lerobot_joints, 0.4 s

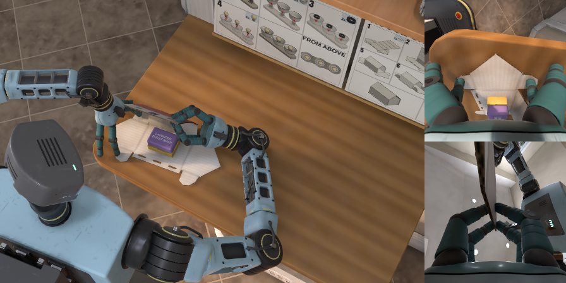R joints 29 37 -40 84 -14 85 -41, 418 -88 189, -29 82 50, -86 0 -50, 0, tips 18 -9 127, 19 5 126, -19 7 126, -19 -7 126. L joints 75 46 -87 112 -96 75 63, 423 98 10, -1 -23 -97, 100 -3 0, 112, tips 19 89 118, 19 -89 117, -19 -66 131, -19 67 130. Torso joints 655. Camera -253 -534 1582, 41 22 -88, 38 -92 -5
{"right_j1.pos": 29.1, "right_j2.pos": 37.0, "right_j3.pos": -39.7, "right_j4.pos": 84.3, "right_j5.pos": -14.2, "right_j6.pos": 84.6, "right_j7.pos": -40.7, "right_grip.pos": 0, "right_thumb_x.pos": 18.3, "right_thumb_y.pos": -8.6, "right_thumb_z.pos": 126.8, "right_index_x.pos": 18.6, "right_index_y.pos": 4.8, "right_index_z.pos": 125.7, "right_middle_x.pos": -18.6, "right_middle_y.pos": 6.7, "right_middle_z.pos": 126.4, "right_ring_x.pos": -18.6, "right_ring_y.pos": -6.6, "right_ring_z.pos": 126.3, "left_j1.pos": 75.1, "left_j2.pos": 46.2, "left_j3.pos": -86.7, "left_j4.pos": 111.8, "left_j5.pos": -96.2, "left_j6.pos": 75.0, "left_j7.pos": 63.0, "left_grip.pos": 100, "left_thumb_x.pos": 18.6, "left_thumb_y.pos": 89.5, "left_thumb_z.pos": 117.5, "left_index_x.pos": 18.6, "left_index_y.pos": -89.2, "left_index_z.pos": 117.0, "left_middle_x.pos": -18.6, "left_middle_y.pos": -66.0, "left_middle_z.pos": 130.9, "left_ring_x.pos": -18.6, "left_ring_y.pos": 66.7, "left_ring_z.pos": 130.3, "t1.pos": 654.6}

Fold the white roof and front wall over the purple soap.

{"right_j1.pos": 28.9, "right_j2.pos": 37.2, "right_j3.pos": -39.6, "right_j4.pos": 84.8, "right_j5.pos": -13.0, "right_j6.pos": 83.0, "right_j7.pos": -38.7, "right_grip.pos": 0, "right_thumb_x.pos": 18.3, "right_thumb_y.pos": 4.8, "right_thumb_z.pos": 119.1, "right_index_x.pos": 18.6, "right_index_y.pos": -15.6, "right_index_z.pos": 112.2, "right_middle_x.pos": -18.6, "right_middle_y.pos": -14.8, "right_middle_z.pos": 111.9, "right_ring_x.pos": -18.6, "right_ring_y.pos": 16.1, "right_ring_z.pos": 111.4, "left_j1.pos": 74.8, "left_j2.pos": 45.7, "left_j3.pos": -87.1, "left_j4.pos": 111.1, "left_j5.pos": -96.4, "left_j6.pos": 75.2, "left_j7.pos": 63.0, "left_grip.pos": 100, "left_thumb_x.pos": 18.6, "left_thumb_y.pos": 89.6, "left_thumb_z.pos": 117.3, "left_index_x.pos": 18.6, "left_index_y.pos": -88.7, "left_index_z.pos": 117.8, "left_middle_x.pos": -18.6, "left_middle_y.pos": -60.4, "left_middle_z.pos": 133.0, "left_ring_x.pos": -18.6, "left_ring_y.pos": 59.4, "left_ring_z.pos": 132.9, "t1.pos": 654.1}
